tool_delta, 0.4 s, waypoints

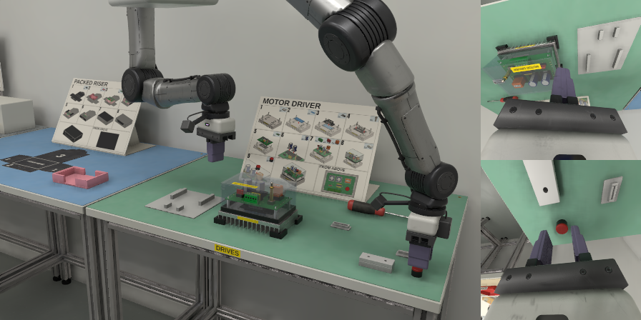R 376 455 867, 0 100 0, 50 0 87, 35. L -59 323 1148, -1 100 1, -65 -1 76, 0. Base. Camera 1349, 0 28 96, 100 -1 0

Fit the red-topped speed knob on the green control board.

R504502528500500500500 L500500500 B500500500
